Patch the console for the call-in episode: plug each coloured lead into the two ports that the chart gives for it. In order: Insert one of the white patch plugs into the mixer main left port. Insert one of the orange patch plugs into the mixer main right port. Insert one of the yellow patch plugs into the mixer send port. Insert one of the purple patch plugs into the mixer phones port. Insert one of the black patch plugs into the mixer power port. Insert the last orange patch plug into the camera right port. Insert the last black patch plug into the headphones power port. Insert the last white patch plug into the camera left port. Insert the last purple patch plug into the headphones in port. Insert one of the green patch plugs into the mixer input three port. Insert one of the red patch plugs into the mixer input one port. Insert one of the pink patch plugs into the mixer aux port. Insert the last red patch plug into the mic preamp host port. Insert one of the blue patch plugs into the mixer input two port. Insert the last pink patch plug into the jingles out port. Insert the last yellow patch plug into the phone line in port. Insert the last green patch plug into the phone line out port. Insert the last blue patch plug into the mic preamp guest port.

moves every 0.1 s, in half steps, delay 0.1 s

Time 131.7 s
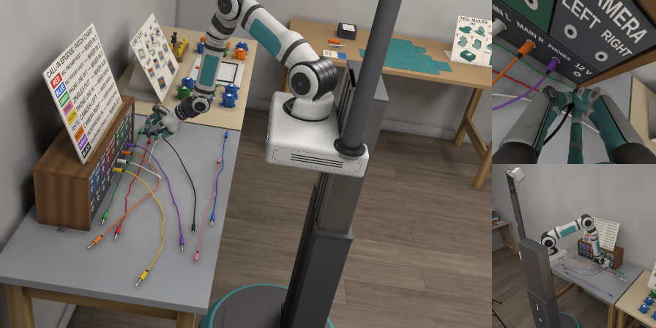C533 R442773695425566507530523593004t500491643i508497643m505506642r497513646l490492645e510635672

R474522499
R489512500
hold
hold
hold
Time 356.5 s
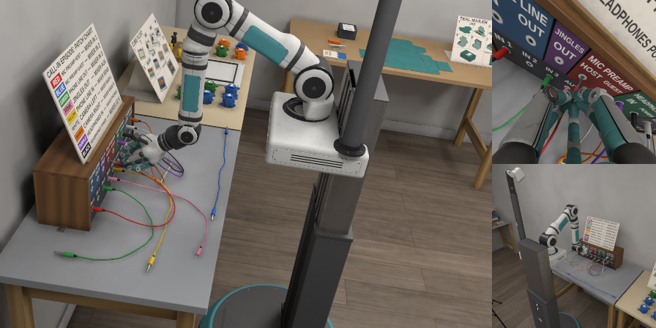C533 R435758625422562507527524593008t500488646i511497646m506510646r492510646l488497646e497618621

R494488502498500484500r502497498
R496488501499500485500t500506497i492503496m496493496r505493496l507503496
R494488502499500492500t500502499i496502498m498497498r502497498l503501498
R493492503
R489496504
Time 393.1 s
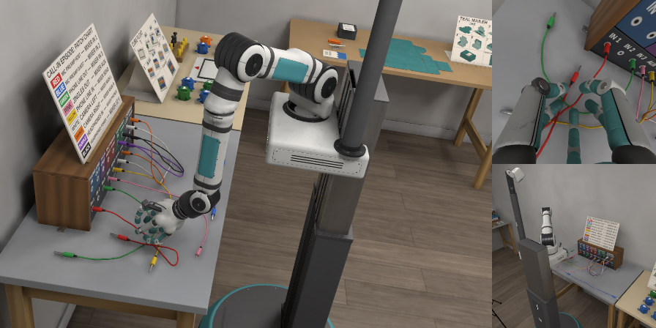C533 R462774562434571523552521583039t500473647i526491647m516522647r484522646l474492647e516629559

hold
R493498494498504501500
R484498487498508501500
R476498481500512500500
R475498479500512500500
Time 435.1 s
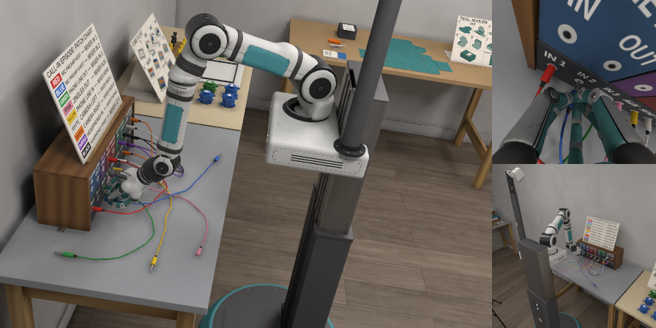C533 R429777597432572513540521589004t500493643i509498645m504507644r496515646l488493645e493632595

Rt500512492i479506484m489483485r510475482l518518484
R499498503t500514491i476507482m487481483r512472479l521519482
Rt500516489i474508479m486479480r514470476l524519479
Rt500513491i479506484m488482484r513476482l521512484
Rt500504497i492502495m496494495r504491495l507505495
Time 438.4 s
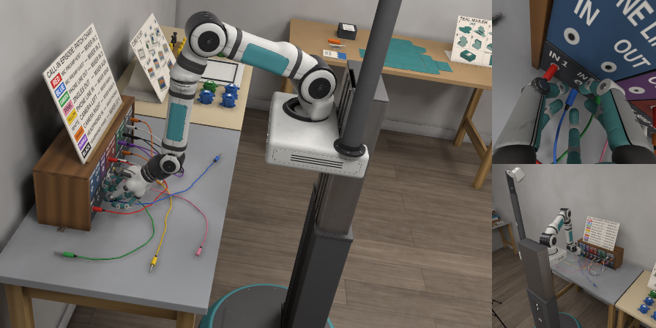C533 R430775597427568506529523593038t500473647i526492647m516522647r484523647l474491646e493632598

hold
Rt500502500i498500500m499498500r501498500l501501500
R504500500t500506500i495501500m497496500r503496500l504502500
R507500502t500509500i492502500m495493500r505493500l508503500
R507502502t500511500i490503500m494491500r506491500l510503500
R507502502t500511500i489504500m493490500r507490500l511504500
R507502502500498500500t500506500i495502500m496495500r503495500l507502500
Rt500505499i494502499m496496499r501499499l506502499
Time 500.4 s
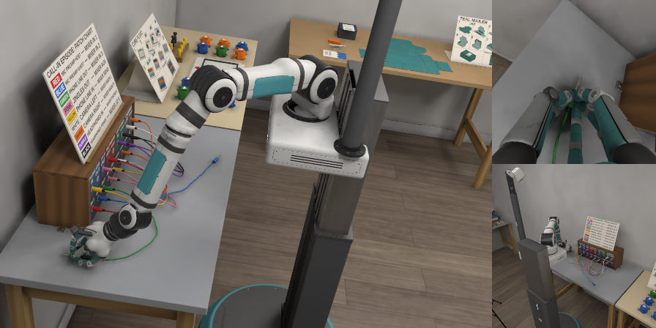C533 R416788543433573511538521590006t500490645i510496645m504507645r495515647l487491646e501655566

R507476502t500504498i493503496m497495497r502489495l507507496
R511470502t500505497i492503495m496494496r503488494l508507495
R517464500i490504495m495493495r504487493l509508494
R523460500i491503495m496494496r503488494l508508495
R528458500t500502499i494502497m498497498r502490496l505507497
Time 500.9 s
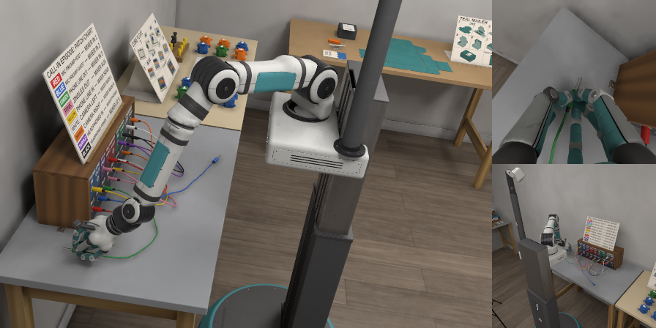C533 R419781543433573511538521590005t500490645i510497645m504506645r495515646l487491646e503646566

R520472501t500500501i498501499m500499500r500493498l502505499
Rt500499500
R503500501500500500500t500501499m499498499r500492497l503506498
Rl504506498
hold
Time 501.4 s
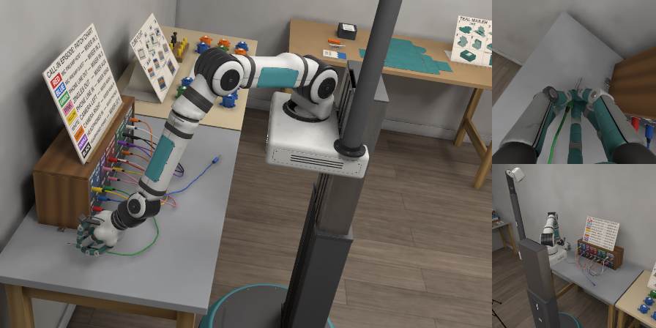C533 R422778543433573511538521590007t500489645i511496646m504507645r494515647l486491647e504643566

R503496503r501492497
R511486507
R523474511501498502500
R535460515
R544452520501500502500
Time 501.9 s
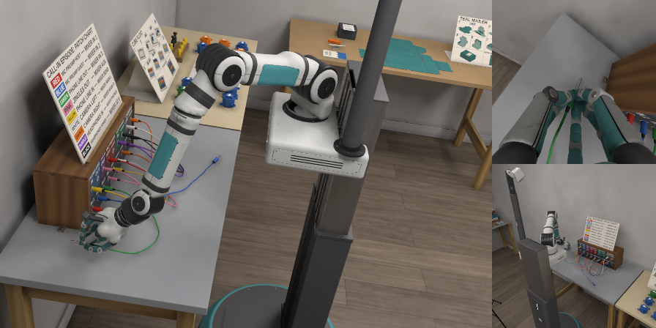C533 R426773544432573511537521591007t500489645i511496646m504507645r494515647l486491647e506637566

R551444528500500504500
R557438539500500506500
R555436550502500506500
R548438561502500506500m498498499
R540446573501500508500
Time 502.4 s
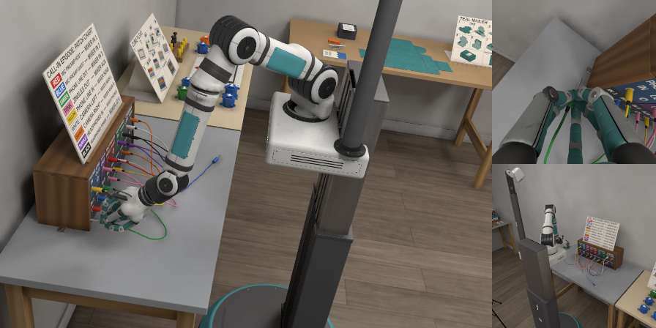C533 R439757555429569511535522591007t500489645i511496646m504507645r494515647l486491647e512618571

R533452582501500508500
R525458589502500506500
R519464591
R510476595500500500500
R500486598500502494500
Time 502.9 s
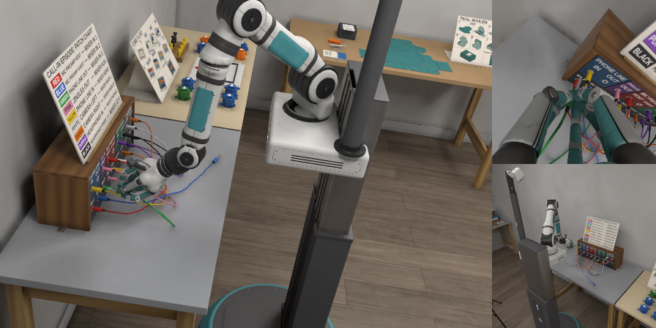C533 R445747578426566510534523591007t500489645i511496646m503507645r494515648l486491647e513607584

R488502594498502490500
R476516584498500490500
R469528561499500492500
R465534537500500494500
R468530516
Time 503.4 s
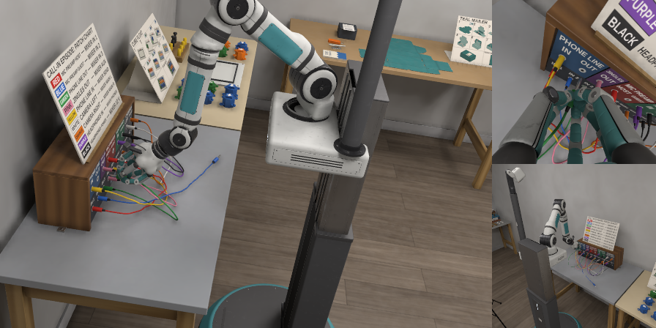C533 R439752596431572510536522591007t500489645i511496646m503507645r494515648l486491647e508607596

R475524507
R487514505
hold
hold
hold
hold
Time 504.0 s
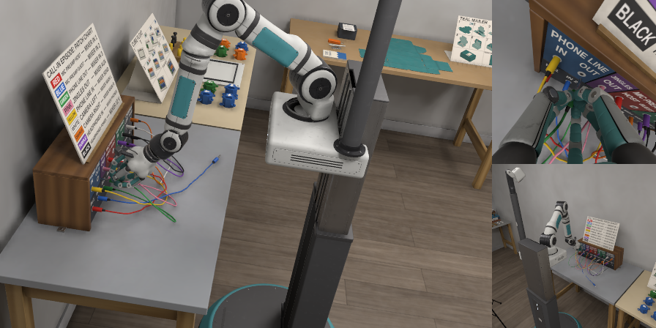C533 R434757597432573510536521591007t500489645i511496646m503507645r494515648l486491647e503613598

hold
hold
hold
hold
hold
hold
hold
hold
Ri498502498
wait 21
R498498501501496502500
R494498500500494504500
R492500501
R492498501
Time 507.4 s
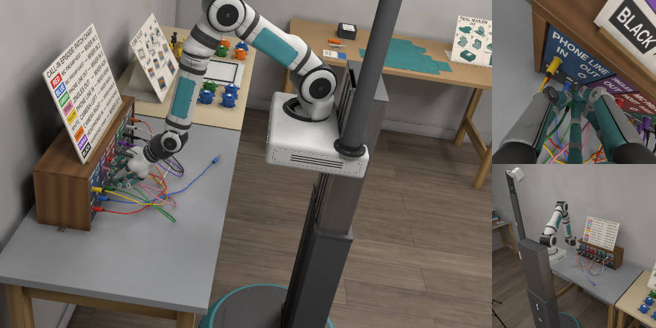C533 R433757597430571509534522592007t500489645i512497646m503506645r494515648l486491647e502614599

R490498502
R488496502
R487496505
R489496504
R493498503
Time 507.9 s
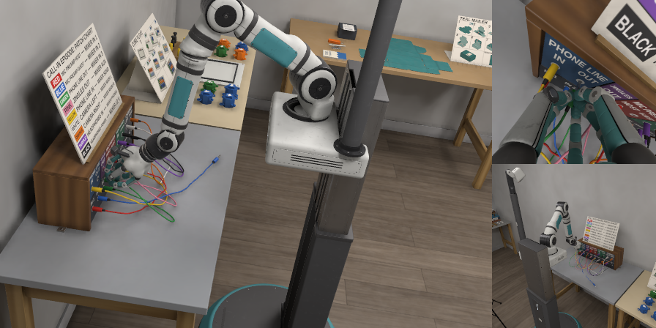C533 R430757597430571508533522592007t500489645i512497646m503506645r493515648l486491647e502614599

hold
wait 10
Rt500501500i498501499m499499499l504505498
Rt500496501i503499500m503504501r498497498l499503499
R501496502t500488502i512496501m508512502r494503499l492501500
Rt500487501i515495501m511515502r491506499l489500500
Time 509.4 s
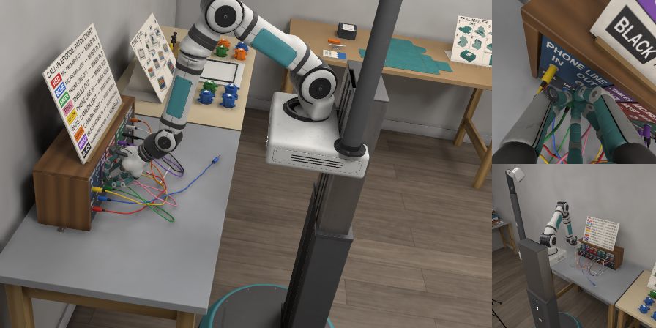C533 R429757597431572508533522592008t500489646i512496646m503507645r493516648l486491647e501614599

Rt500487500m510513501r491506499l489500499
R503500501r492506500l490500500
Rt500496500r496503500l495500500
Rr500501500l499500500
Rm501501500l501500500
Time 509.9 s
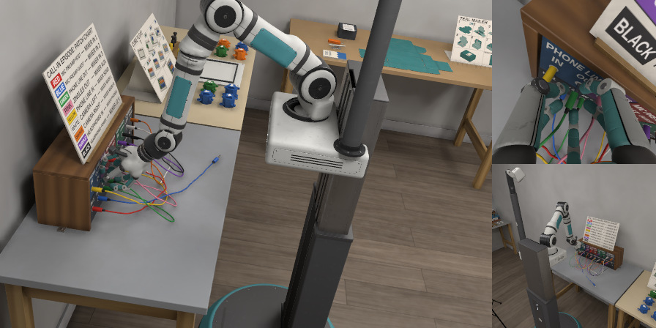C533 R429757597430571508533522592039t500473646i527492647m515522647r482523647l472492647e501614599

R501496502501498502500i499500500m502500500
R501494502
R503494503m501500500
R505492502501498502500
R507490502
R507492502500498504500
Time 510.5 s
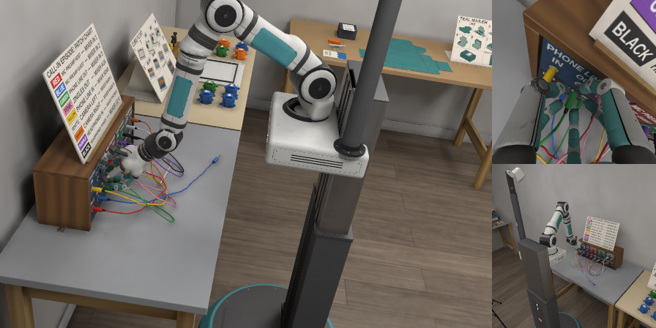C533 R429756597429570508532522592039t500472647i526492647m516522647r484523646l473492646e502614600

R510494503
R513500501499498503500
R511504502
R511510502501498502500
R509512501
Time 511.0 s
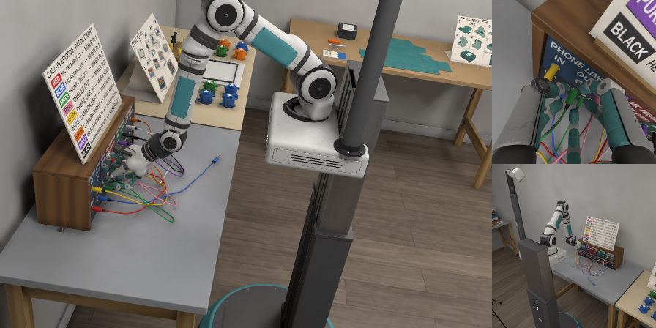C533 R431756597428569506530523593039t500473647i526492647m516522647r484523646l473492646e501614600

R506510500
R503504501
hold
hold
R503500503t500501500i499500500
R505502502t500504500i496501500m497497500r502497500l504501500
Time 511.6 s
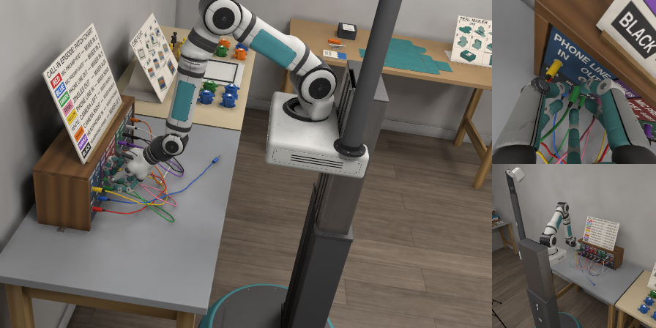C533 R432758597427568506529522593039t500473647i526492647m516522647r484523646l473492646e501616599

R507502502t500505500i495502500m497496500r503496500
Rt500505500i495502500l505501500
R505500502t500505500i495502500m497496500r503496500l505501500
Rt500504500i496501500m497496500r503496500l505501500
Rt500502499i496501498m498497499r502497499l503501499
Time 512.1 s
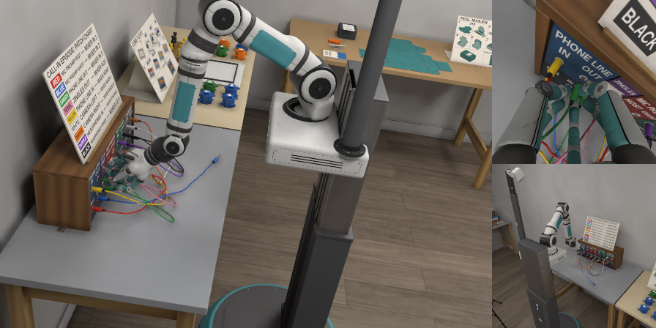C533 R433759597427568506529522593027t500479647i520494647m513518647r487518647l479493647e500616599

R501496502t500509496i487504493m492489494r508490494l512504494
R498496501t500501500i499500500m499499500r500499500l501501500
R496494501t500504498i494502497m496494497r504495497l506502497
R496494501t500496502i506498503m503504503r497503503l496499503
R497494503l497499502
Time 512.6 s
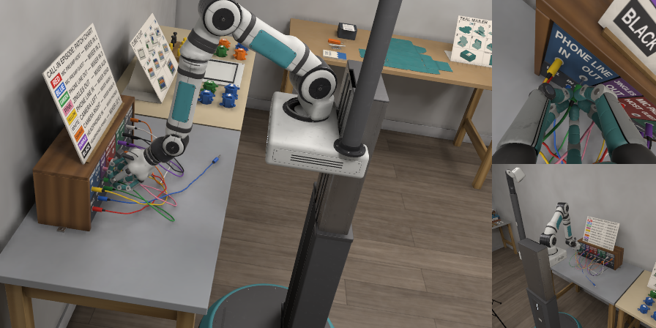C533 R432758597427568506529522593015t500484645i514496644m509512645r490513645l484495645e500616599

Rr497504503l495499503
Rr499501501l498500501
hold
Rl501500499
Rt500501501i500500501m499498500r502498500l503501500
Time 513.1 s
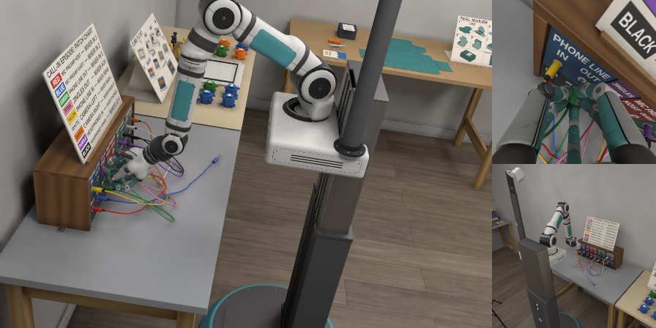C533 R431758597427568506529522593022t500481646i518494646m511515647r488516647l481494647e500616599

R504496500t500505500i496501501m497496500r503495500l505502500
Rr503495500
R507496502t500506500i495502500m497496500r501499500l500500499
Rt500501500i498501499m499499500r502497499l503501499
R505498502t500505497i491503495m495493495r507490494l511504494
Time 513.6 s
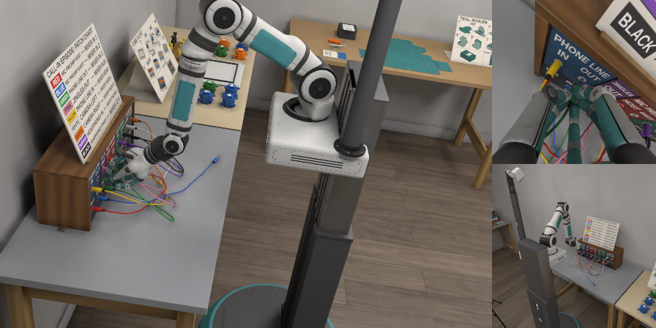C533 R432757597427568506529522593013t500487647i514495647m508511647r491514648l484494647e501615599

R505498502499500498500t500511492i482506488m489485488r512482487l520508488
R501498502t500517488i476508482m485480481r516477480l526510481
R497498503t500513493i482506488m489484488r511481486l520509487
R494500502t500513492i481506487m489483486r512481485l520510486
R493500503m489484487
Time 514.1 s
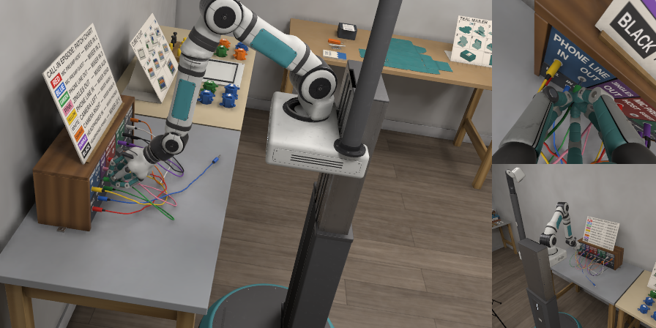C533 R432757597428569506529522593004t500491644i509497644m504508644r495511645l490493645e501615599

Rt500511493i484505489m490485488r510482487l518510487
R493498503500500500500t500507496i489503493m493490493r507486491l513507491
Rt500506497i490503494m494490494r507487492l513507492
Rt500507496i489503493m493489492r508486490l514507491
Rt500508495i487504492m493488491r508485489l515508490
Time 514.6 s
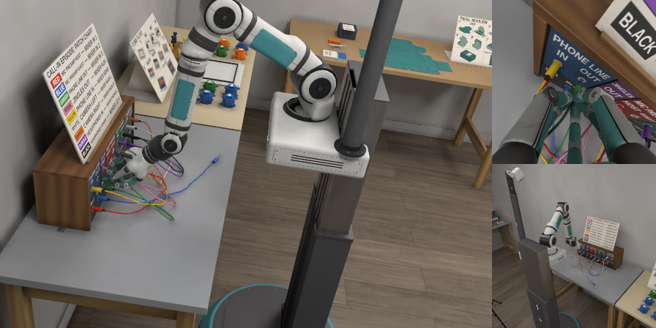C533 R431758597428569506529522593005t500490645i509497644m504508644r495511646l489494646e501615600

R496498501t500509494i486504491m492487490r509484488l517509488
R493498503t500510494i485505490m491486490r510483488l518509488
R486498503t500511493i484505489m490486489r511482487l519509487
R482498503i483505488m490485488r511481486l520510486
R480496503t500508495i487504492m493488491r509485489l516508489
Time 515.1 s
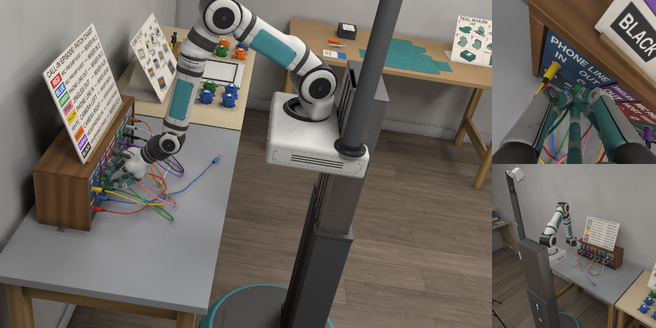C533 R430758597429570506530522593004t500491644i508497644m504508644r494511646l489494646e500616600

R475496503t500504498i493502496m496493496r505489494l510506494
R471496502t500501500i497501499m499497499r503493497l506505497
R472496504t500502499i496501498m498496498r504492496l507505496
R480496503i494502497m497495497r505491495l509505495
Ri496501498m499496498r504492496l508505496
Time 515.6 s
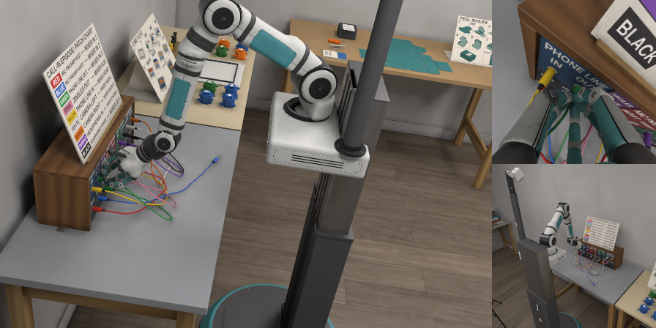C533 R427758598429570506530522593006t500490645i510497645m504508645r493511647l488494646e500616601

hold
hold
R492496501t500501499i497501498m499497498r503494496l506504496
R496496500t500494501i505498500m504504500r498500498l498501498
R498498501t500486501i513496501m509512501r493508499l490499499
Rt500485501i515495501m511514502r491510500l487498500
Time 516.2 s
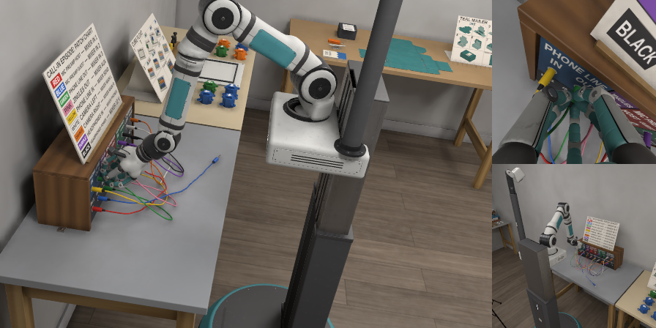C533 R426758598428570506530522593014t500484646i514495645m507511645r491514646l485494645e500616601

R503498501500500500500t500488501i512496502r491510501l487497501
Rr495506501l492498501
R504494500i506498502l497499501
R504496500
R507498502499500498500i505499501
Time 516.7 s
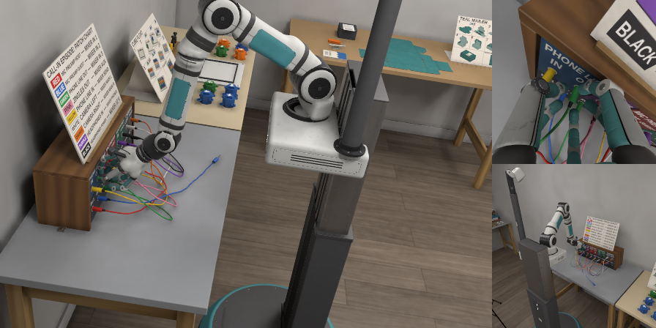C533 R427757598428570506530522593039t500472647i524492646m516522647r483523647l473491647e500616600

R509500501r501500500
R509498501499500498500i502500500
R511498500i499500500
hold
hold
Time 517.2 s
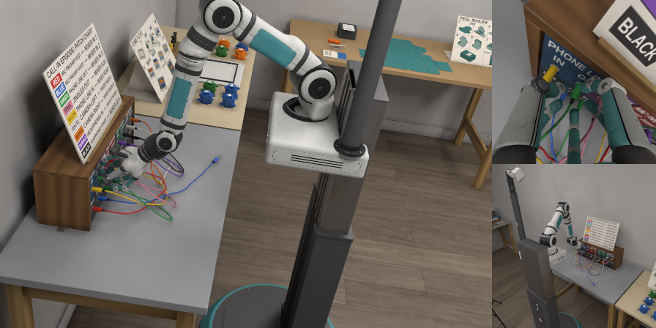C533 R429758597429571506530522593039t500472647i527491647m516522647r484523647l473491647e501615600

hold
R511486502
R522472502
R534460506500506500500
R543458514500512500500
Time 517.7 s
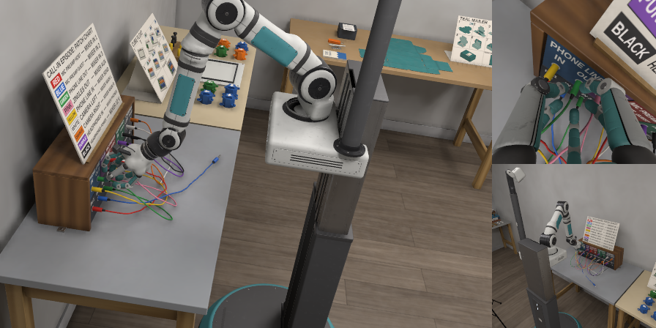C533 R433753598430571507531522592039t500472647i527491647m516522647r484523647l473491647e504610600

R550460526500520500500
R553466538500528500500
R550474548500534500500
R547482551500538500500
R545490552500538500500
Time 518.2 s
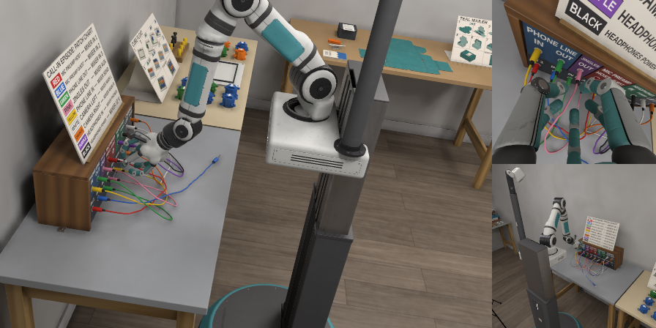C533 R444745607433571522551522583039t500472647i527491647m516522647r484523647l473491647e510603600

R545498552500538500500
R545506552502538499500
R545510552502540499500
R545516552500540500500
R545522552500538500500
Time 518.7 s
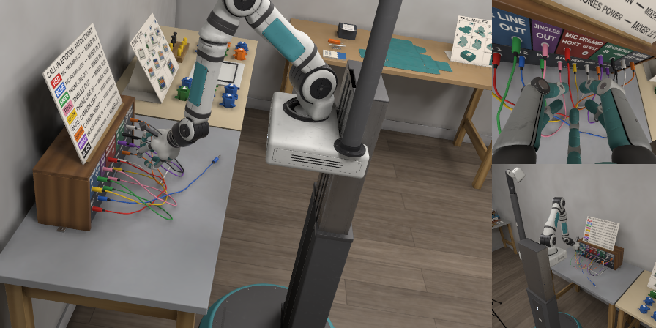C533 R457747622446571546579522558039t500472647i527491647m516522647r484523647l473491647e511603599

R545528552502538499500
R543530552502538499500
R542532550500538500500
R545532552500538500500
R545532552500538500500
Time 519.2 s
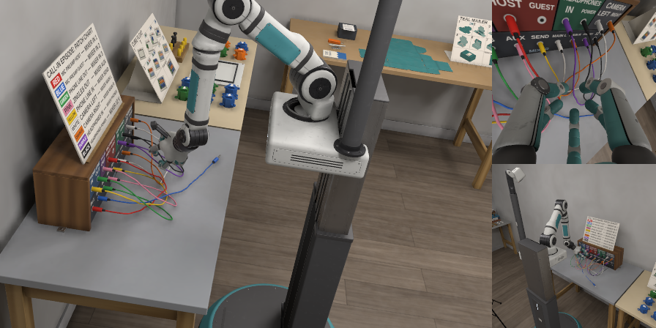C533 R469755636466571562594522527039t500472647i527491647m516522647r484523647l473491647e504610601

R545530552500538500500
R545530552500536500500
R545530552500536500500
R543530552500538500500
R543528552500538500500
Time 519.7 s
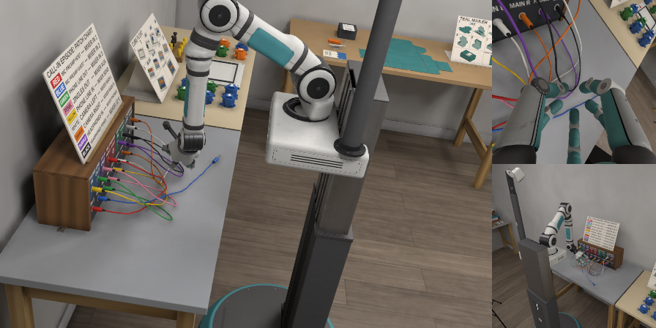C533 R480763648486571569598522497039t500472647i527491647m516522647r484523647l473491647e499616605

R542526550500538500500
R545522552500538500500
R545520552500536500500
R545520552500536500500
R542518549500536500500
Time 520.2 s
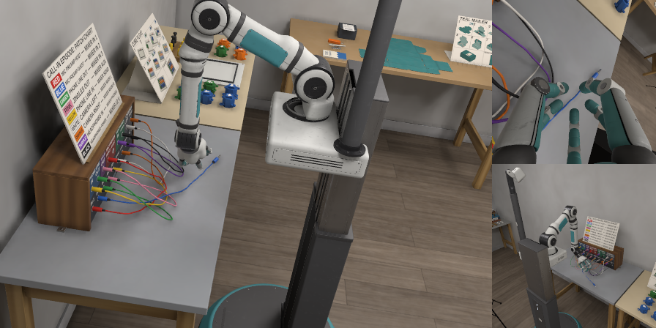C533 R493770663512571569590522461039t500472647i527491647m516522647r484523647l473491647e494624619

R536514544500532500500
R531512538500526500500
R527508533500522500500
R522506526500518500500
R518504519500514500500
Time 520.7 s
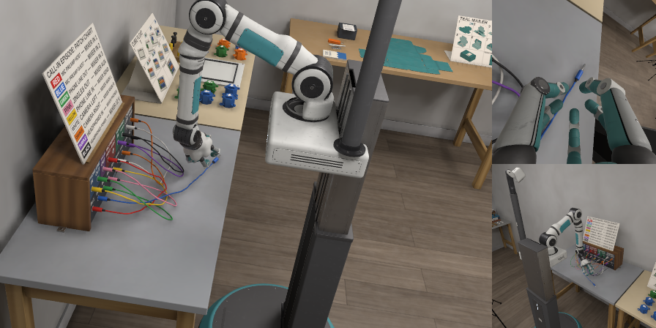C533 R500773672528571565579522442039t500472647i527491647m516522647r484523647l473491647e493627629

R510502509
hold
hold
hold
R503500501
R505500509
